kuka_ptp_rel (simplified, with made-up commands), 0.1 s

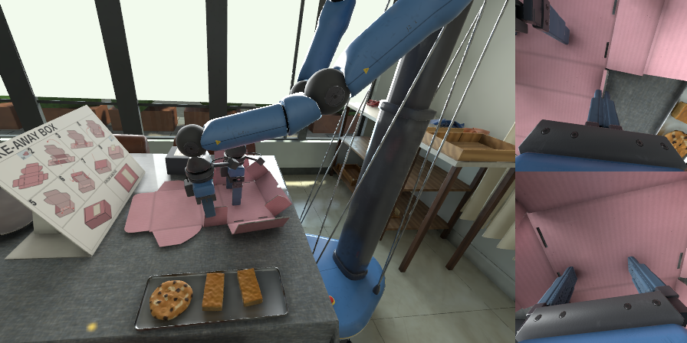R joints -24 15 64 -1 -79 24, 481 -38 15, 2 0 -100, -1 100 0, 93. L joints -11 36 38 5 -82 9, 577 104 60, -15 -6 -99, 0 100 -6, 2. Torso joints 760. Base. Camera 626 643 489, -28 -83 -48, -96 28 7

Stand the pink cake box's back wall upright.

R: PTP_REL {A1 0.04, A2 0.18, A3 -0.31, A4 0.01, A5 0.10, A6 -0.04}
R: GRIP(93.7)
L: PTP_REL {A1 -0.38, A2 -3.47, A3 6.54, A4 -0.56, A5 -0.42, A6 0.97}
L: GRIP(0.0)
